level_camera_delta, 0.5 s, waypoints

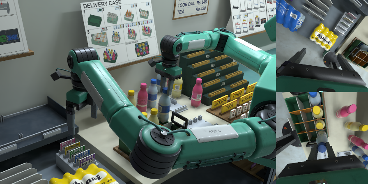R 170 668 1422, 0 100 0, -68 0 74, 29. L -129 592 990, 1 100 0, 46 0 89, 110. Base. Camera 901, 3 43 90, 100 -7 0

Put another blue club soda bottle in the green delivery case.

R500551500500500500471 B500500500
